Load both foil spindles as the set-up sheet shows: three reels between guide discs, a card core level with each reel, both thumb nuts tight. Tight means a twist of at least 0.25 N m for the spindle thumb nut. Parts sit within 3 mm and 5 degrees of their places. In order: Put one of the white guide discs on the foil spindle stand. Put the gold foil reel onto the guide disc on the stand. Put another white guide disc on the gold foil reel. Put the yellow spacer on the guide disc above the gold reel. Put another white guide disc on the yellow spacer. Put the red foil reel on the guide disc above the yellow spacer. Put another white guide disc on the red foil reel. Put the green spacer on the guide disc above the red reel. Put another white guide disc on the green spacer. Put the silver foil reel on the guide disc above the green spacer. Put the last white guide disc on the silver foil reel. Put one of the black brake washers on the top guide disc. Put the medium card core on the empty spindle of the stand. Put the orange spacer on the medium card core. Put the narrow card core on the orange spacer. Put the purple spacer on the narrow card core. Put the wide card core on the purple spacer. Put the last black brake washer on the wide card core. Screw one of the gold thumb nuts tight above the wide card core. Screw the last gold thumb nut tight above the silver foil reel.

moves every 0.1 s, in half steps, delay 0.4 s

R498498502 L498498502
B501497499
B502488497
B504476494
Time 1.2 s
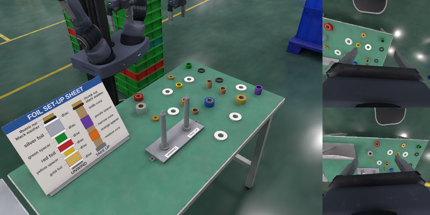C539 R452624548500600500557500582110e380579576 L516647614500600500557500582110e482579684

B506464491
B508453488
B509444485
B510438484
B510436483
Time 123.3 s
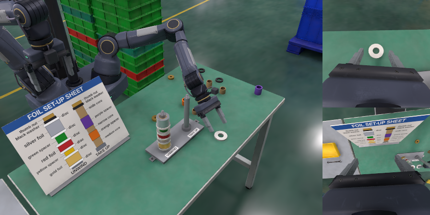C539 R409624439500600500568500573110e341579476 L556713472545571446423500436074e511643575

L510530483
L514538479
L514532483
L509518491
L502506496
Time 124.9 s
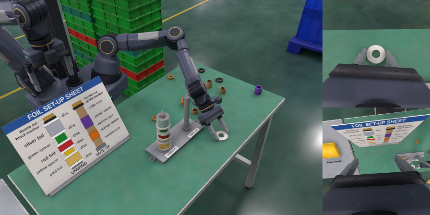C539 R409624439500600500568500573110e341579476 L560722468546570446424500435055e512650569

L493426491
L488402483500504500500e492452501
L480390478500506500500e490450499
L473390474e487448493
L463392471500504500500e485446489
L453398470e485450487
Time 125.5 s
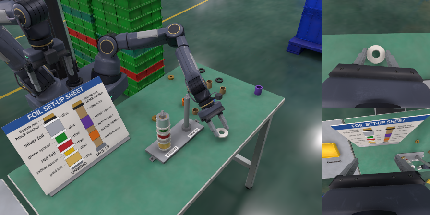C539 R409624439500600500568500573110e341579476 L560714467545570445423500436055e511645569

L439406470
L427418473
L415430476
L405440477500498500500
L398450480
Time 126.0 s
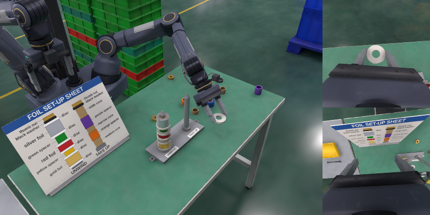C539 R409624439500600500568500573110e342579476 L552686460543570444421500439055e507631568

L394460482500496500500
L390470486e476466476
L391480490500498500500e478474476
L395490494500498500500
L405496497
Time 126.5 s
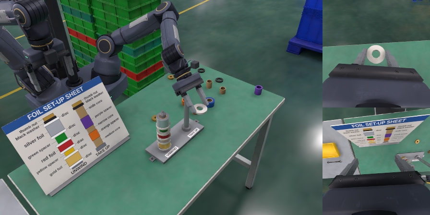C539 R409624439500600500568500573110e342579476 L529669453544570444422500438055e501617564

L432502498
L460506500500498500500
L480508502
hold
hold
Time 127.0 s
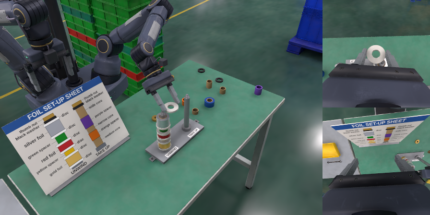C539 R409624439500600500568500573110e342579476 L502664451545570445423500436055e494609558

hold
L496508502
L494518505502502500500
L496526504
L498530504
L500528502
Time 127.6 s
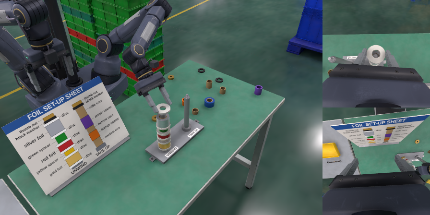C539 R409624439500600500568500573110e342579476 L497666451546570446424500435055e493608556

L500522502500500500519
L498512502
hold
hold
hold
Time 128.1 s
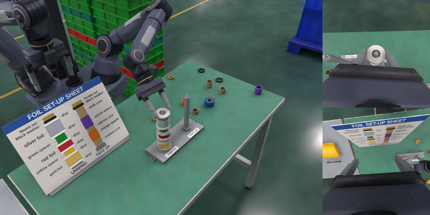C539 R409624439500600500568500573110e342579476 L496672451545571446423501436055e494610554

hold
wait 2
L494494517498498500500
L487488537498496500500e498488526
L492486569500492500500
L505490594500486500486
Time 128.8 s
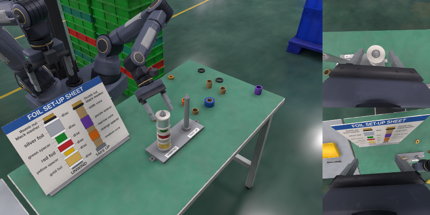C539 R409624439500600500568500573110e342579476 L496674451545571446423501436074e495611554

L518494611500482500500
L527498612500480500500
L533504613502478500500e470468583
L537508611502476502500e467472577
L540514609500476502500
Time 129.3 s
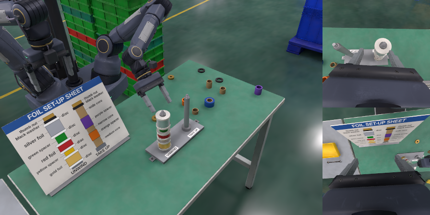C539 R409624439500600500568500573110e342579476 L495672464548570448427500432074e493606564

L544516606500478500500
L544520606502478500500
L544522602502478500500
L546528604500478500500e458484544
L546530602500480500500e464488540
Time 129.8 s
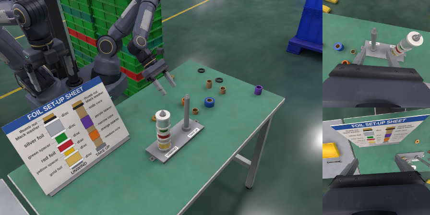C539 R409623439500600500568500573110e342579476 L504674492557571458441499419060e484597585

L544530600500480500500
L542530601500480498500
L540532603500480498500
L536534601502480500500
L536534603502480500500
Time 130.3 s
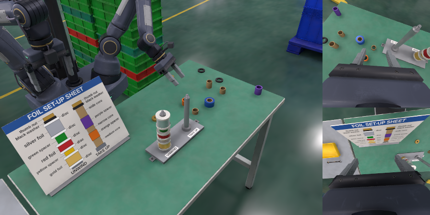C539 R409624439500600500568500573110e342579476 L517680519564571470458499409060e472591598

L536534603500480500500e497516534
L534534603500478500500
L532534603500478500500
L530536604500480500500
L528536604500480500500
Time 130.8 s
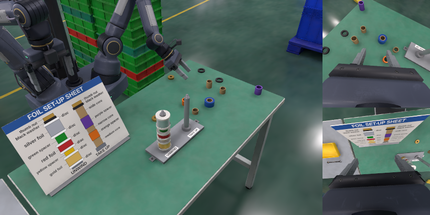C539 R409624439500600500568500573110e342579476 L528689546568571482475500403060e467590605

L528536606502478498500
L528534606502478498500
L528536604500480500500
L525536600500480500500
L524534588500482500500
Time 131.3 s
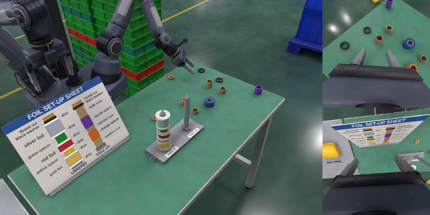C539 R409624439500600500568500573110e342579476 L537699573570571495493500400060e467596614

L521532574500484500500
L517526551500490500500
L511518529502494500500
L505508514
hold
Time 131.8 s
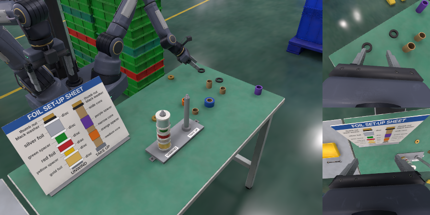C539 R409623439500600500568500573110e342579476 L545709599570571508512500401060e468604625

hold
L498498500
hold
hold
hold
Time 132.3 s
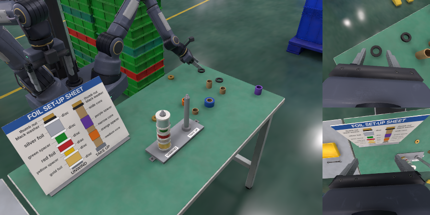C539 R409623439500600500568500573110e342579476 L548714607569571512517501401060e470609628

hold
L498498498
L498498496
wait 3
L504506502
L510516501
L518530502
L524536504498500498500
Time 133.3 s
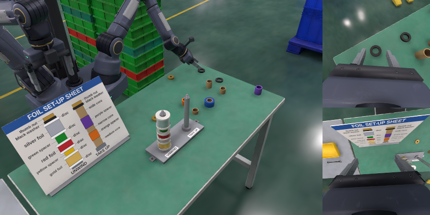C539 R409623439500600500568500573110e342579476 L548714606569571512517501401060e470609628

L520532502
L512520503
L506508501
L500500500
hold
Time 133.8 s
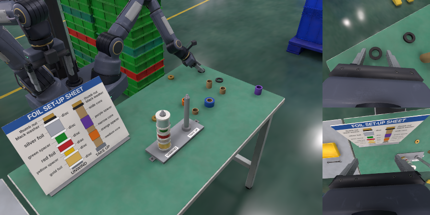C539 R409623439500600500568500573110e342579476 L552720607570571512517500401060e474616630

L498498500500500500476
L498498500
hold
hold
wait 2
L498496498
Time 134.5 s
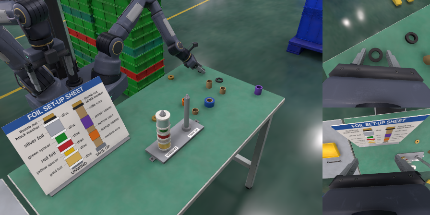C539 R409623439500600500568500573110e342579476 L554722607570571512517500401060e475619631

L495482490500500500492
L490464479500504500500
L481450452500510500500
L473442424500514500500
L465442407500518500500e487450465
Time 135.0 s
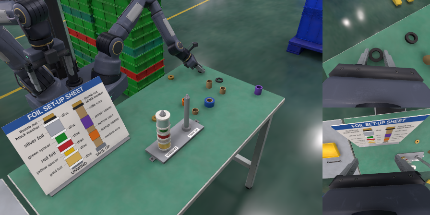C539 R409623439500600500568500573110e342579476 L553722607570571512517500401042e475619631

L463446401500520500500
L462450397500520500500
L462452397500520500500
L462454399500520500500
L460452395500522500500
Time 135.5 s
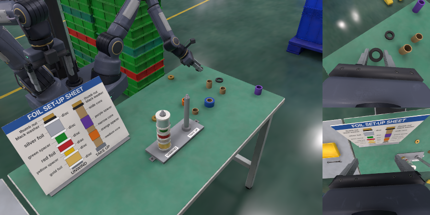C539 R409623439500600500568500573110e342579476 L547709590570571504506500400042e472607624

L460454395500520500500
L460454395500520500500
L462454397498520500500
L462456399498520500500
L460456397500520500500e502490474
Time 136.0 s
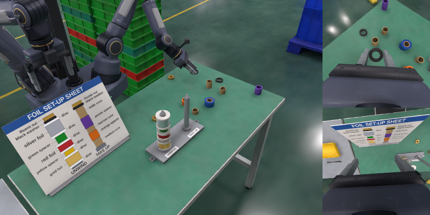C539 R409624439500600500568500573110e342579476 L537697563570571491487500401042e470596612

L460456397500520500500
L460458397500518500500
L460458397500518500500
L460458393500520500500
L460460395498520500500e539516470
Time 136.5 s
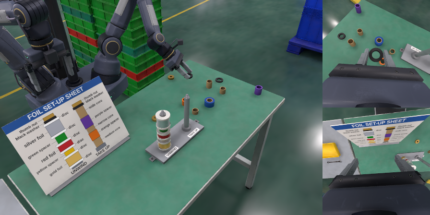C539 R409624439500600500568500573110e342579476 L527685535567571479470500405042e468590602

L460464395498520500500e547522465
L462464395500520500500e548524455
L460466391500522500500e547526445
L460470391498522500500e546528437
L460476391498522498500e542530430
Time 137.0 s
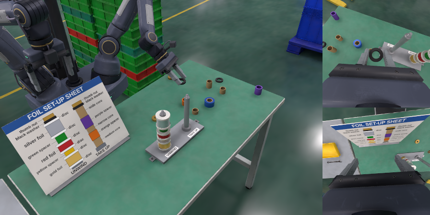C539 R409624439500600500568500573110e342579476 L517675508563571468454500411042e475592595

L462478391500522498500e537530424
L461480389500522500500e533532419
L462484393498522500500
L465490403498520500500
L468494417498518500500
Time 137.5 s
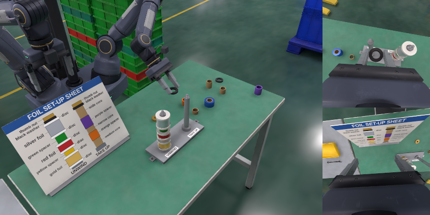C539 R409624439500600500568500573110e342579476 L506668479555571456438500422042e487598580

L478498442498512500500
L486504463498508498500
L495502484
L498500496500502500500
hold
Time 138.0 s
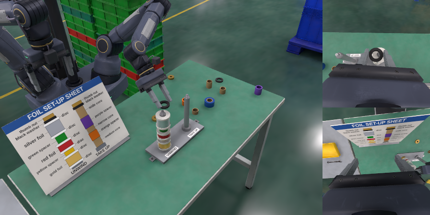C539 R409624439500600500568500573110e342579476 L498665454546571447425500434042e492606559

hold
L498498502
hold
hold
hold
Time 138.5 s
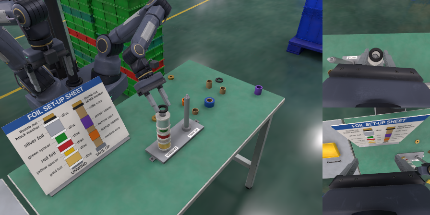C539 R409624439500600500568500573110e342579476 L496666450545571446423500436042e493608555

hold
L500498504
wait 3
L498506502
L498516502
L498522502
L498524502
L498520502
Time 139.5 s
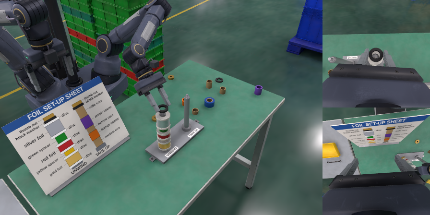C539 R409624439500600500568500573110e342579476 L497666451545571446423500436042e493608556

L498516502500500500518e510514497
L498508502
hold
hold
hold
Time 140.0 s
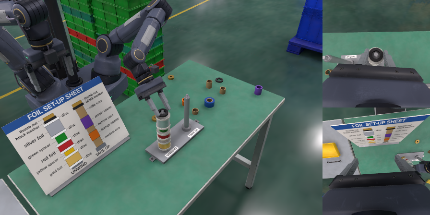C539 R409624439500600500568500573110e342579476 L496671451545571446423500436042e494609554

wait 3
L494494517
L489488537500498500500
L498486568498492500500
L515488593500486500488
L534496605500482500500
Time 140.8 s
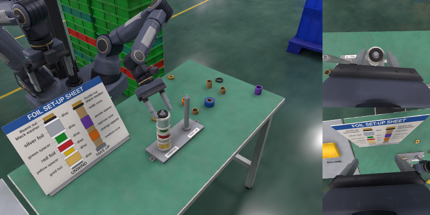C539 R409624439500600500568500573110e342579476 L496672451545571446423500436060e495611554

L546506606500478500500e481474580
L556514603500478500500e481482576
L561520597500478500500e480486568
L565526594500478500500e482488560
L565532590502480500500e485494552
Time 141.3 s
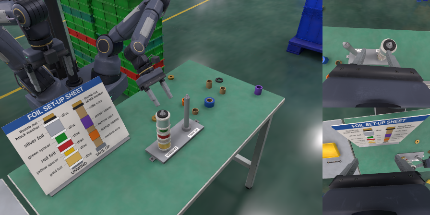C539 R409624439500600500568500573110e342579476 L499670469550570450429500429056e491603569

L569536588502480500500e490500545
L570540584500480500500
L570542582500480500500
L568542580500482500500
L568542580500482500500
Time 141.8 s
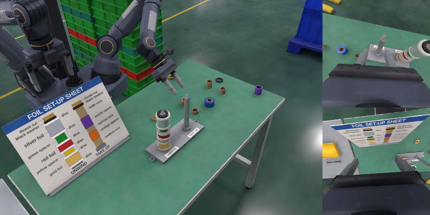C539 R409623439500600500568500573110e342579476 L515676494559571460444500417048e486599587

L570544580500480500500e513528531
L570544578500480500500e519534530
L570544578500480500500e519534528
L570544578500480498500
L570546580500480498500
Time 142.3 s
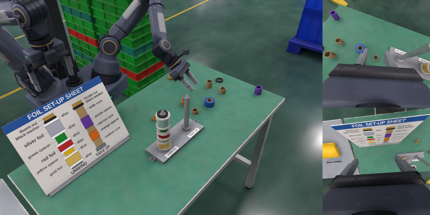C539 R409624439500600500568500573110e342579476 L534687515564571471459499409048e486601596

L568546578502482500500
L565544572500482500500
L563542566500482500500
L553538553500486498500
L538528537500490498500
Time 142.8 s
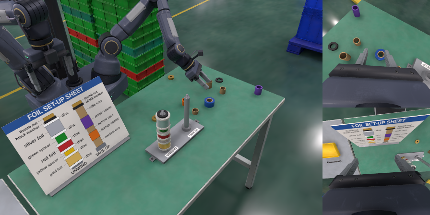C539 R409624439500600500568500573110e342579476 L553700535569571483477499403048e491610603

L522520520500494500500e511528509
L511510507e508520503
hold
L498498500
hold
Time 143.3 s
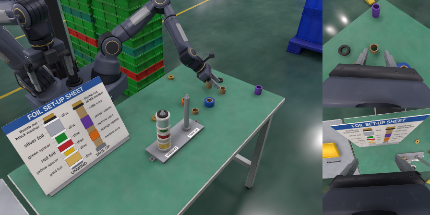C539 R409624439500600500568500573110e342579476 L569711551570571492490500401048e495620607

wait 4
L498498498
hold
hold
hold
L504506500
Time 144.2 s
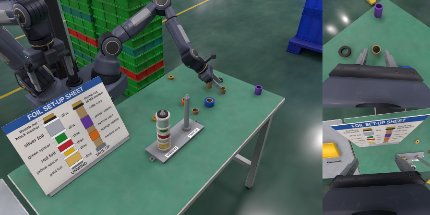C539 R409624439500600500568500573110e342579476 L570712551570571493491500400048e496622607

L510516497
L520530496
L524536498
L522532498
L514520499
hold
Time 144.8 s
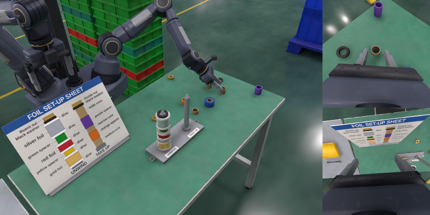C539 R409624439500600500568500573110e342579476 L572715551570571493491500400048e497624607

hold
hold
L498498500500498498480
hold
L498498500502500500500
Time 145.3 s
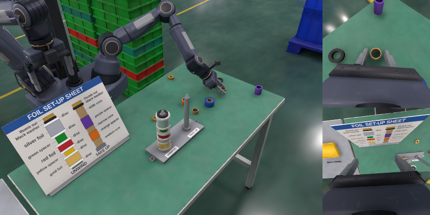C539 R409623439500600500568500573110e342579476 L576721550570571493491500400048e501630605

hold
L498498500500500500500
hold
hold
hold
L496490498
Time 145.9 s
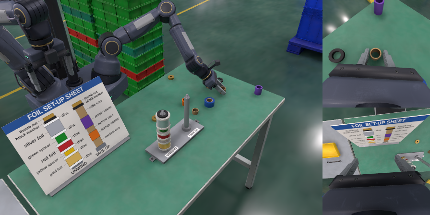C539 R409623439500600500568500573110e342579476 L576721550570571494491500400034e501631605

L493474495500502500500
L484452481500506500500
L470432463500510500500
L457424446500514500500
L450424436500516500500
L445428431500518500500
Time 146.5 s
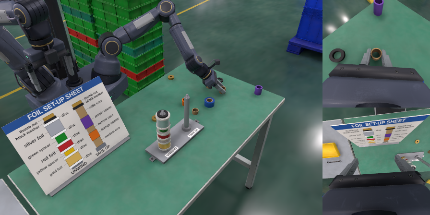C539 R409624439500600500568500573110e342579476 L576719550570571494491500400030e500629605

L445432431500518500500e476454484
L445432431500518500500
L445434429500518500500
L443434429500518500500
L443434429500518500500
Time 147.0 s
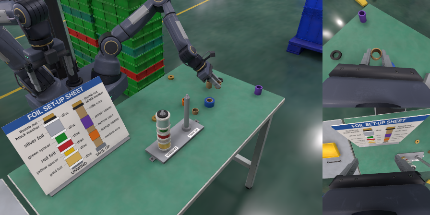C539 R409624439500600500568500573110e342579476 L565701536569571485478500402030e494614601

L441436427500518500500
L441438423500518500500e486478481
L438442421500520500500e492486481
L440450421500520500500
L436456418498520500500
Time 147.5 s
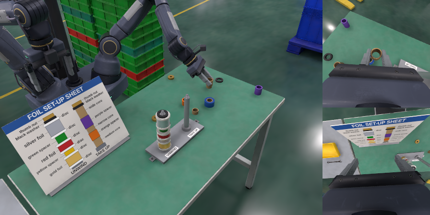C539 R409624439500600500568500573110e342579476 L551684517566571474463500407030e487602596

L436464418498518500500
L438472419500518500500
L445482429500518500500
L459492446500514500500e519514470
L473498464500510500500
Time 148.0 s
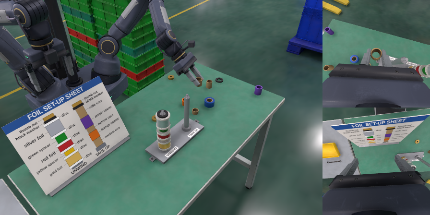C539 R409624439500600500568500573110e342579476 L535670497560570463447500415030e485598590

L484502481
L491502493
L496500498
hold
hold
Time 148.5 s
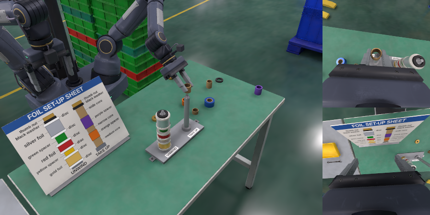C539 R409624439500600500568500573110e342579476 L522666480555571455436500423030e488600581

hold
hold
L500500504
hold
hold
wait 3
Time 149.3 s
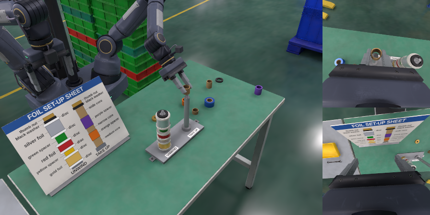C539 R409624439500600500568500573110e342579476 L521666479554571455436500423030e489600580

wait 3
L500508498
L502518498
L502528498
L500536500
L498554500
L498572502
L498586502e539550482
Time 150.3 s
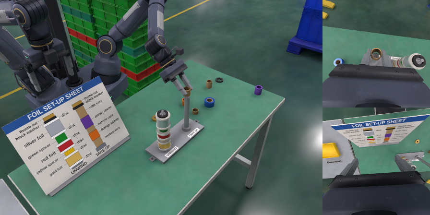C539 R409624439500600500568500573110e342579476 L522669479554571455436500423030e490601579

L498592502e542560482
L500592502
L498594502
L498590502
L498582502
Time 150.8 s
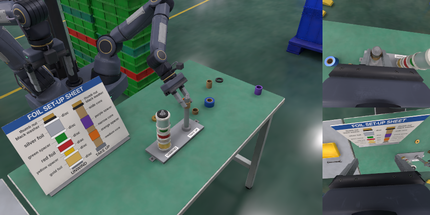C539 R409624439500600500568500573110e342579476 L522687479554571455436500423030e496609575

L498558502
L498534500500502500518
L498514500
hold
hold
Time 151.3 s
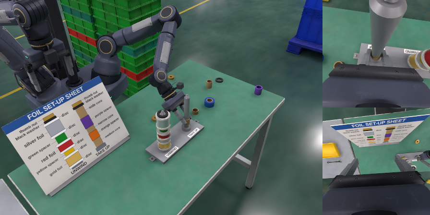C539 R409624439500600500568500573110e342579476 L522710479554571455436500423030e505625570

hold
hold
hold
hold
L487492513500498500500
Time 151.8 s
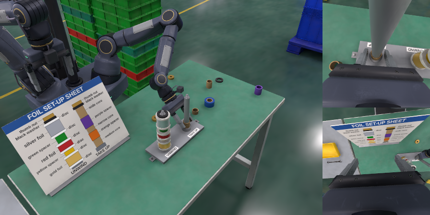C539 R409624439500600500568500573110e342579476 L522713479554571454435500424048e507629569

L475486531500494500500
L469480557498484500500e495484529
L469480581500474500504e493482535
L481484592500466500500
L493490591500462500500
L500496590500460500500
L503498594500458500500
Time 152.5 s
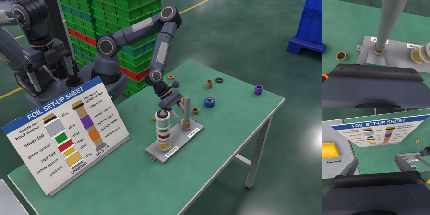C539 R409624439500600500568500573110e342579476 L517710487557571458441500419048e506626572

L503500594500460500500
L503500592502460500500
L504504582502464500500
L506508568500470500500
L509512549500478500500
